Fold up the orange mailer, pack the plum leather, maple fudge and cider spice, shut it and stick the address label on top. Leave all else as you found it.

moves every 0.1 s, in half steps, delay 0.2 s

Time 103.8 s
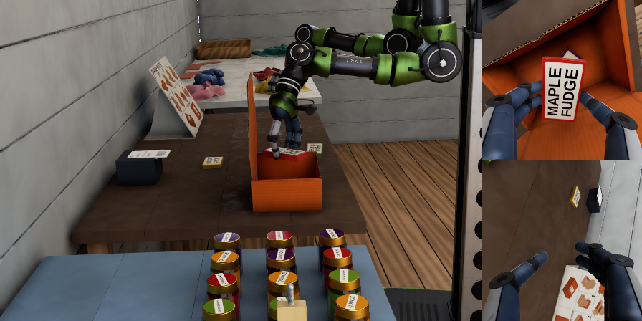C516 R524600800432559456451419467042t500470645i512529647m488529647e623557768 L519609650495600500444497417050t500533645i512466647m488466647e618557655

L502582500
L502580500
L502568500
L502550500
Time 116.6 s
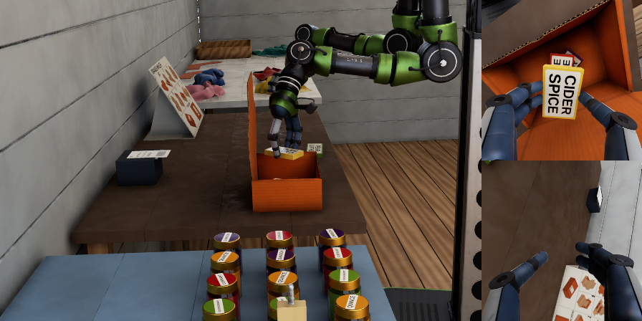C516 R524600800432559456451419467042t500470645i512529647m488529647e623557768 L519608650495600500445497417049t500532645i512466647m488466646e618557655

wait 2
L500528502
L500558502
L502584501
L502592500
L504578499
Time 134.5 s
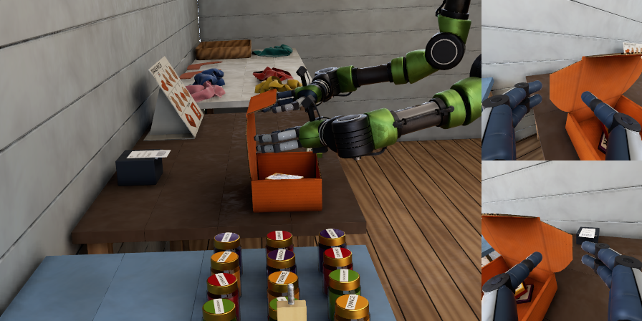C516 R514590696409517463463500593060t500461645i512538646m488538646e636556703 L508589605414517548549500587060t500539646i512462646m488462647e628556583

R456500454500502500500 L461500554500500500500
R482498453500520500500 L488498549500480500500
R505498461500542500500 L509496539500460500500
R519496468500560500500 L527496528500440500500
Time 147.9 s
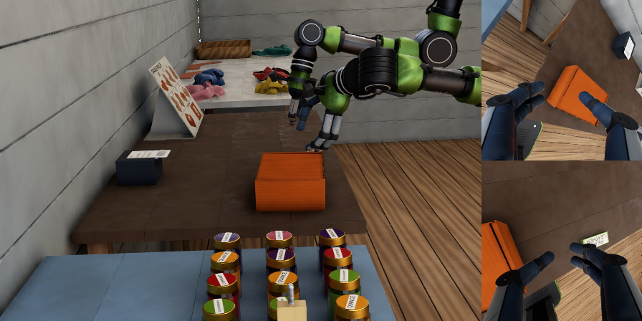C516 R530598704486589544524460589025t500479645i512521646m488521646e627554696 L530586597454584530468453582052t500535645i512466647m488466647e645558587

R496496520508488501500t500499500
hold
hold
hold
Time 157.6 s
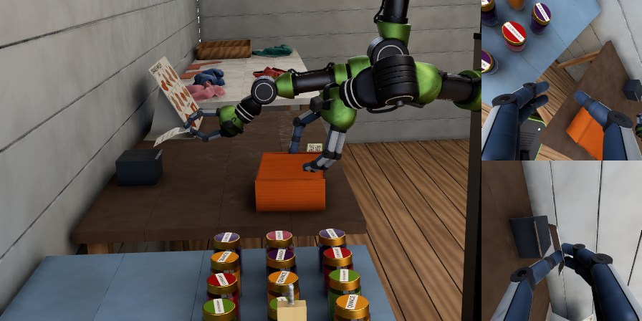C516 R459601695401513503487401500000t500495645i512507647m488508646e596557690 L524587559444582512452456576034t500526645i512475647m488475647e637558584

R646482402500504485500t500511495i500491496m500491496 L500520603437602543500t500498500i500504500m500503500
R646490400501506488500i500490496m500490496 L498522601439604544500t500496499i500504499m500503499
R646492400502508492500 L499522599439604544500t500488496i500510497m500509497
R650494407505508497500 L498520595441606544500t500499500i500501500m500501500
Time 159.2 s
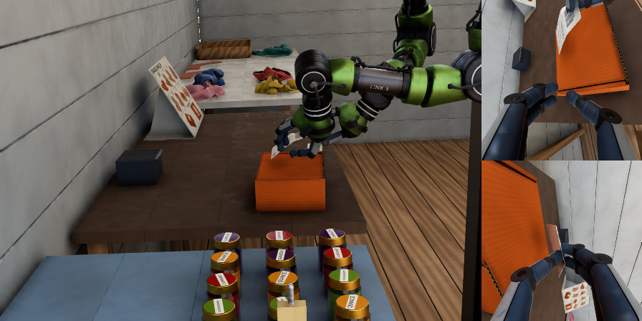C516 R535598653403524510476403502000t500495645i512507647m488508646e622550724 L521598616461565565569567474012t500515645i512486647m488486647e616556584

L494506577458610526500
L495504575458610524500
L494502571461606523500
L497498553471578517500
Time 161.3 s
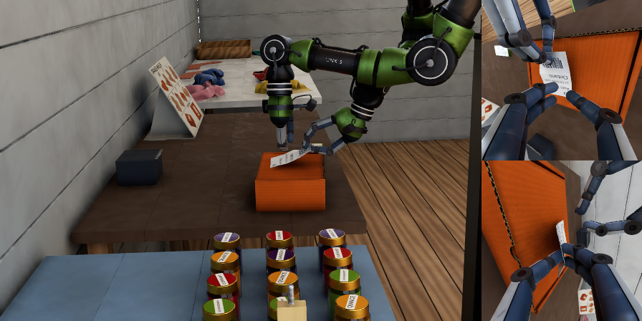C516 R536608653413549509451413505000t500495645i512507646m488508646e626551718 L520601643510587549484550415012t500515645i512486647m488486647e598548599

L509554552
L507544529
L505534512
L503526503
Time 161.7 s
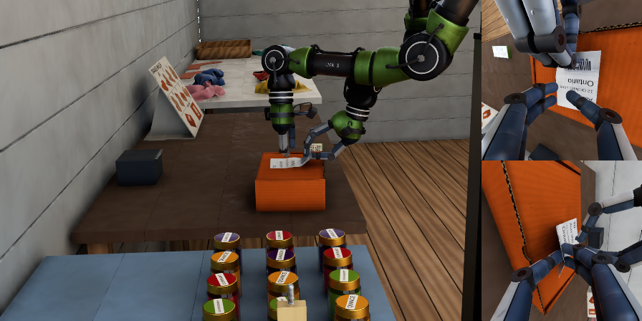C516 R537612653419559508442419507000t500495645i512507646m488508646e626552715 L522609655511587549483550415012t500515645i512486647m488486647e596546604

L502518499
L502512499
Lt500503502
Ri500492497m500493497 Lt500505502
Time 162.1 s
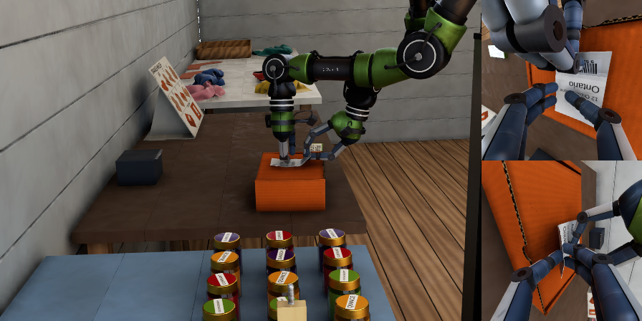C516 R537612653420559508441419506000t500495645i512508647m488507646e626552715 L522613657510587549483550415009t500512644i512486647m488486647e595546605

Rt500509496i500491496m500492496 Lt500506503
Rt500510495i500490496m500491496 Lt500507503
R502496499t500512494 Lt500508504
Rt500509496i500492497m500493497 Lt500509504
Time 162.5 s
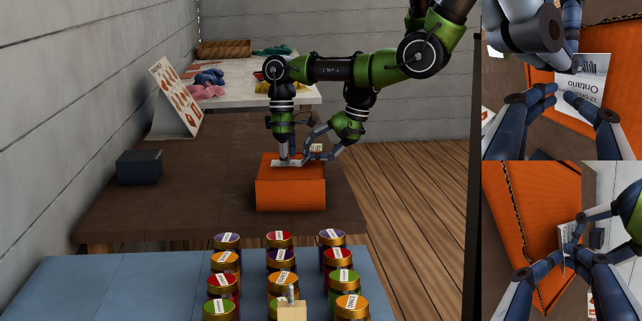C516 R536612653420559508441419507000t500494646i512507647m488507646e626552714 L522614657510587549483550415008t500511644i512486647m488486647e595546605

Rt500503499i500497499m500498499 Lt500510504
Rt500499500i500501500m500501500 Lt500511504
Rt500498500i500502500m500502500
Rt500497500i500504500m500504500 Lt500512504
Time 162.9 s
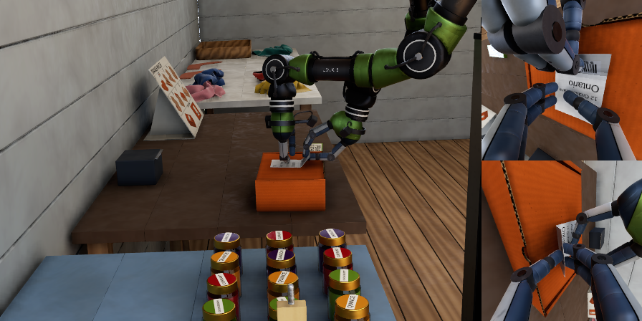C516 R536612653420559508441419506000t500494646i512508647m488508646e626552714 L522614657510587549483550415008t500511644i512486647m488486647e595546605

Rt500496500i500505500m500505500 Lt500513504
Rt500486499i500512500m500512500
Rt500483499 Lt500514504
Rt500484498
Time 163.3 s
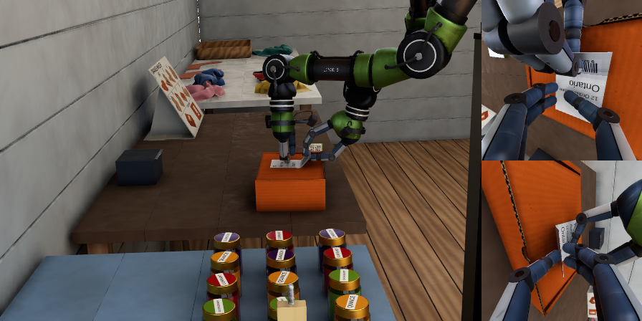C516 R537612653420559508442419507004t500490646i512511647m488511646e626552714 L522613657510587549483550415009t500512645i512486647m488486647e595546605

Rt500489499 Lt500515504
Rt500490499
Rt500491500 Lt500515504
Rt500492501 Lt500516504
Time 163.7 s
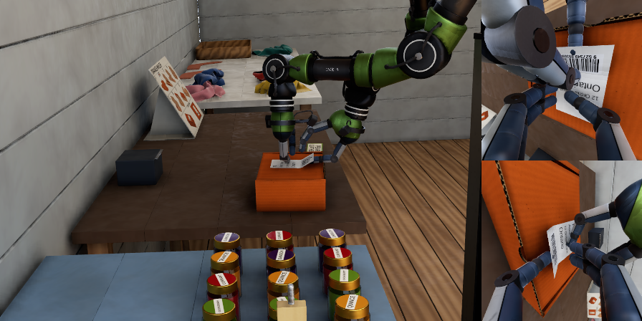C516 R536611653419559508442419507025t500478644i512521647m488521646e626552714 L522613657510587549483550415009t500513645i512486647m488486647e595546605

hold
Rt500493502 Lt500516504
Rt500493502 Lt500517504
R506504500t500494503
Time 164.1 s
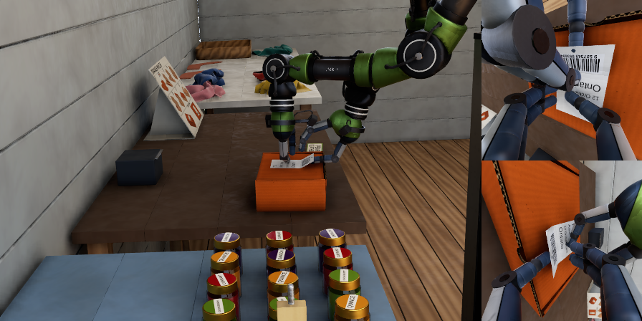C516 R536611653420559508441419506027t500477643i512521647m488521646e626552714 L522613657510586549483550415010t500513645i512486647m488486647e595546605

R511504499
R516504500 Lt500517504
R521504499
R525502498
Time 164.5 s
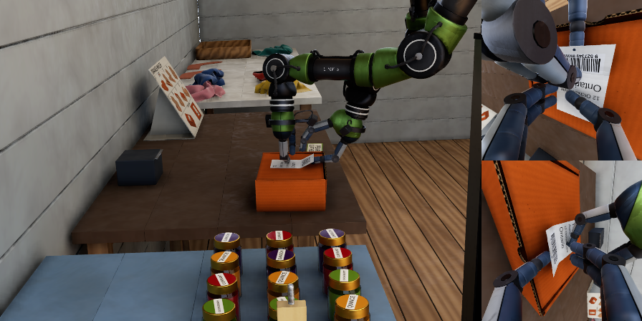C516 R537611653420559508441419506028t500476645i512521647m488521646e626552714 L522613657510586549483550415011t500514645i512486647m488486647e595546605

R530502497t500494501 Lt500518504
R534500496t500494501
R536500497 Lt500519504
R536500497
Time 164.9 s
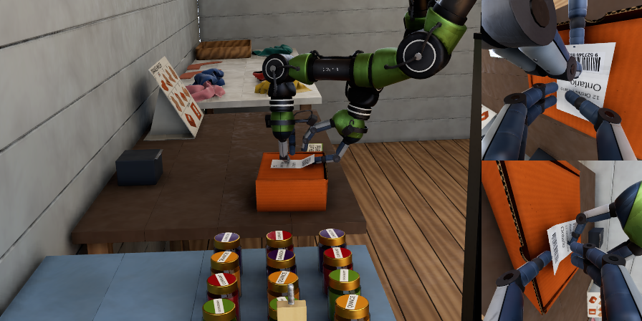C516 R538611653419558508442419507027t500477646i512521647m488521646e626552716 L522613657510586549483550415011t500514645i512486647m488486647e595546605

R535500499t500495500
R539496502t500496499 L503508497
R559478518 L503492497
R577460537 L507474496
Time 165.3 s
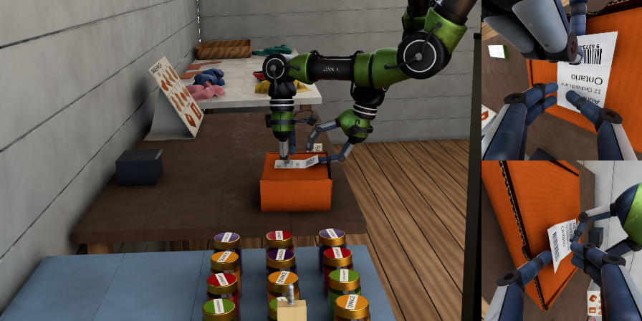C516 R542611652419558508442419507027t500477647i512521647m488521646e625551718 L522613657510586549483550415012t500515645i512486647m488486647e595546605

R595444554t500499500 L529468493t500516504
R606434561t500503500 L553472489
R609432564t500504500 L575486489t500503501
R606434561t500504500 L582502488t500488498
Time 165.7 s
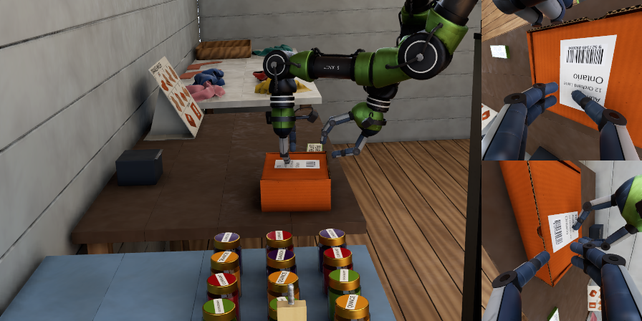C516 R552607656420559508441419507031t500473646i512521647m488521646e625547729 L523610657510587549483550415024t500527648i512486647m488486647e596547604

R577450547 L564520492t500485497
R544470528502502501500 L537532493500500500500t500486497
L516532496
L505524495t500497499
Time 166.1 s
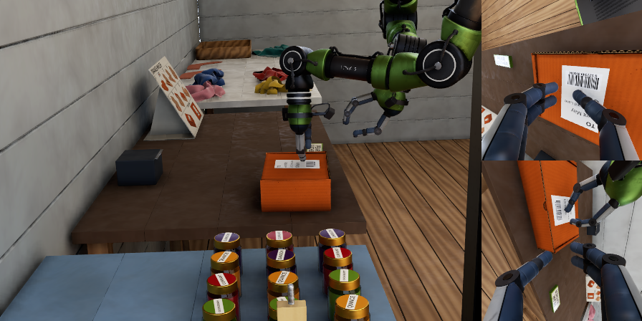C516 R568597666420559507441419507027t500477646i512521647m488521646e612538747 L534610656510587549483550415019t500523648i512486647m488486647e606551601

L505496497
L498472499
L464462505
L423466511
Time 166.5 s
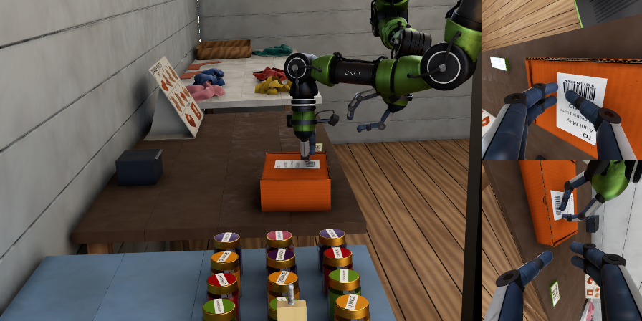C516 R569595668420559509441419507026t500478646i512521647m488521646e608537749 L535613655510587549483550415011t500514645i512486647m488486647e607552600

L391486513
L381504512
L409520509
L447530505
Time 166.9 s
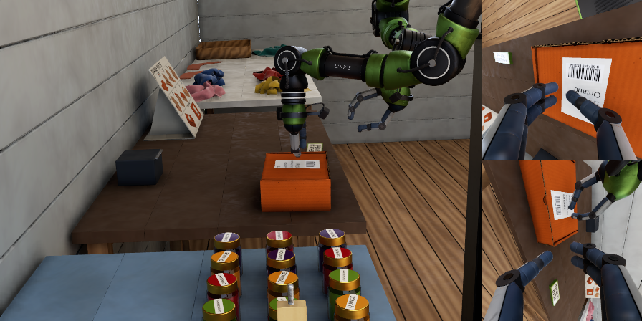C516 R570595668420559509442419507026t500478646i512521647m488521646e608537749 L527609657510587549483550415012t500515646i512486647m488486647e600548603

L481530501
L498524499
L501514498
hold
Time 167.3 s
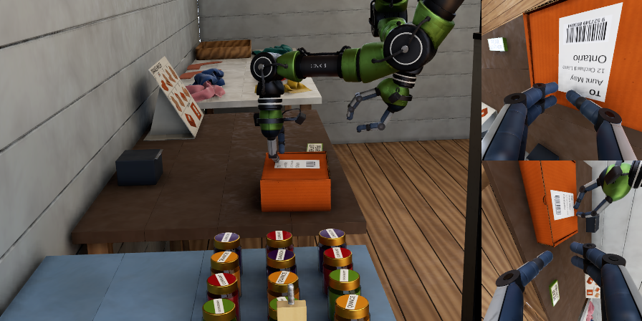C516 R569595668420559509441419506026t500478646i512521647m488521646e608537749 L515613658511587549483550415011t500515645i512486647m488486647e589542607

hold
Lt500506502
Lt500507503
Lt500508503
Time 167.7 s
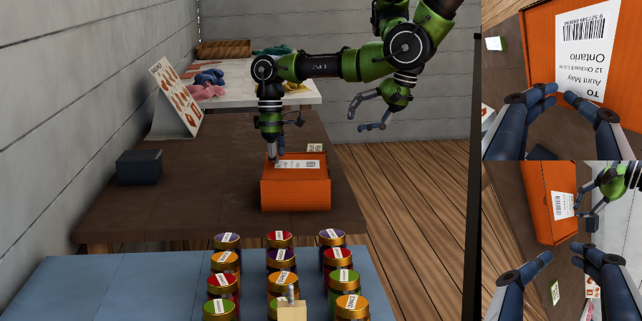C516 R570595667420559509442419506026t500478646i512521647m488521646e608537749 L515614657510587549483550415007t500511644i512486647m488486647e588541607

L504502501t500514503i500496500m500496500
L504482501t500525503i500487500m500488500
L505458497t500532502i500484500m500484500
L507424481501498502500t500532501
L511400457500498506500t500525499
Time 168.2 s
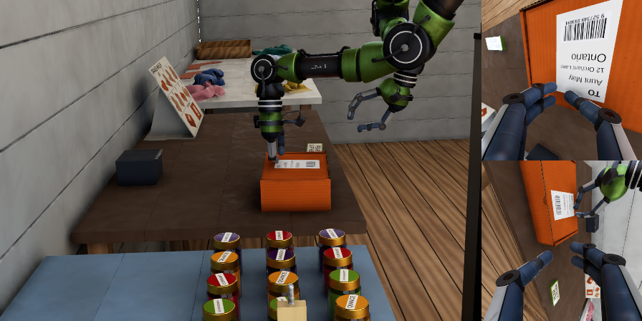C516 R570595668420559509442419507026t500478646i512521647m488521646e608537749 L515613658510587549483550415015t500515644i512482647m488482647e588541607

L518400424502496509500t500504500
L528418394501496511500t500491500
L533440372503494511500t500486501
L536454361503494511500
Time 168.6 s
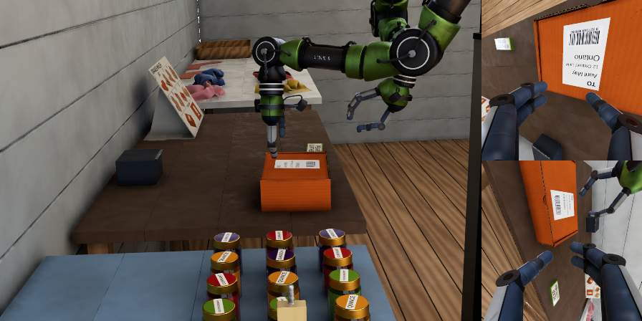C516 R569595668420559509441419506026t500478646i512521647m488521646e608537749 L515601653507587549483550415059t500546645i512470647m488470647e593545604

L538462355501494511500
L537466352501496511500t500498500
L537468352502496509500
L537468352502494509500
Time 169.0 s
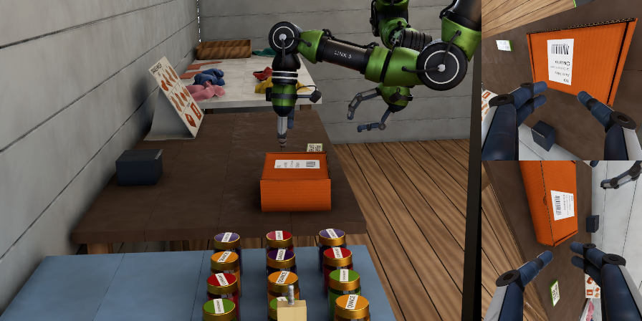C516 R570595668420559509441419506026t500478646i512521647m488521646e608537749 L520593634500586550482550415046t500533646i512470647m488469647e604551594

L538468353501494511500
L536470361501494511500
L529478398
L518486441
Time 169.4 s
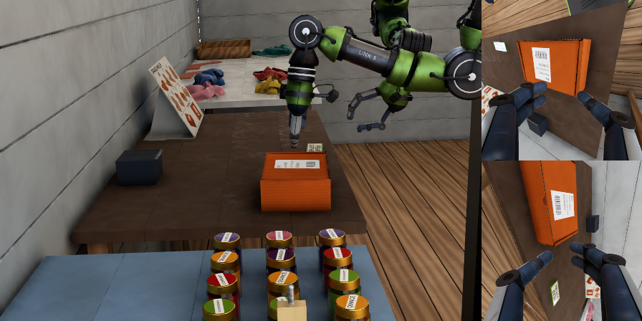C516 R569595668420559509441419506026t500478646i512521647m488521646e608537749 L526588612495586551482550415045t500532646i512470647m488469647e614555587

L509494475
hold
hold
hold
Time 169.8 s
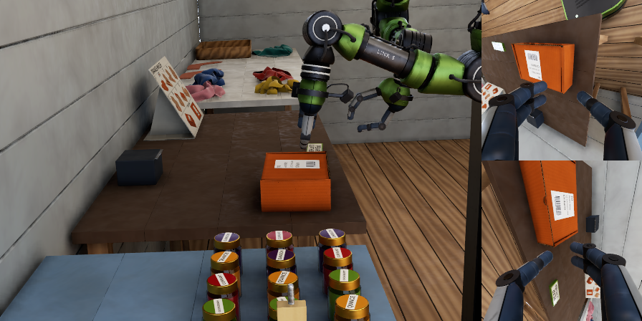C516 R570595667420559509442419506026t500478646i512521647m488521646e608537749 L529585599491585552482550415045t500532646i512470647m488469647e619556584

hold
hold
L503498497
hold
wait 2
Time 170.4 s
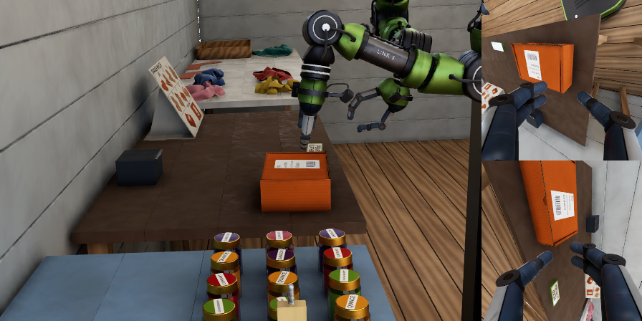C516 R570595668420559509441419506026t500478646i512521647m488521646e608537749 L529585599491585551482549415045t500532646i512470647m488469647e619556584

hold
hold
hold
hold
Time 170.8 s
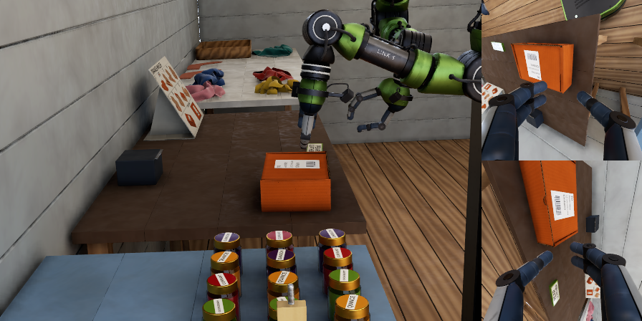C516 R569595668420559509441419506026t500478646i512521647m488521646e608537749 L529585598491585551482549415045t500532646i512470647m488469647e619556584

hold
hold
hold
hold
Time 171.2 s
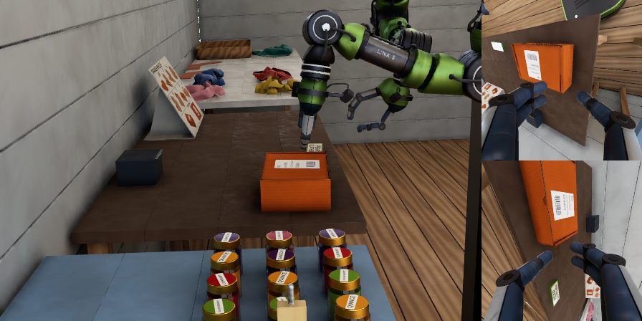C516 R570595668420559509441419506026t500478646i512521647m488521646e608537749 L529585598491585551482549415045t500532646i512470647m488469647e619556584

done
